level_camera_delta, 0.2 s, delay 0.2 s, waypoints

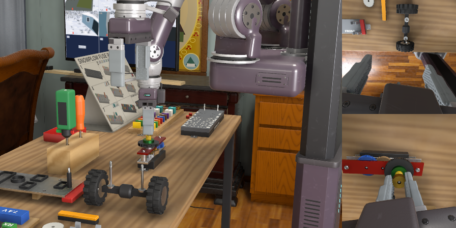R -58 349 1347, 0 100 0, -4 0 -100, 22. L -82 151 1015, 0 100 0, 42 0 91, 94. Base. Camera 461, 0 22 98, 100 -2 0

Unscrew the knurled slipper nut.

R500500500500471500514 L500500500500500500500 B500500500
